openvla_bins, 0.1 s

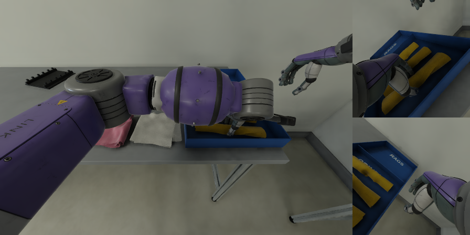R 389 -106 431, 0 70 72, -13 -71 69, 40, tips 15 19 124, 21 74 125, 4 74 125, -12 74 121. L 192 34 453, 0 70 72, -28 69 -67, 39, tips 15 -20 125, 21 -74 125, 4 -74 125, -12 -74 121. Base. Head 0 46. Camera 1239, 0 -70 -72

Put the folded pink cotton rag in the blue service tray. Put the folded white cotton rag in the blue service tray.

128 128 128 128 128 128 105 128 128 128 128 128 128 128 128 128 128 128 128 128 122 123 128 128 128 105 128 128 128 128 128 128 128 128 128 128 128 128 128 128 128 128 128
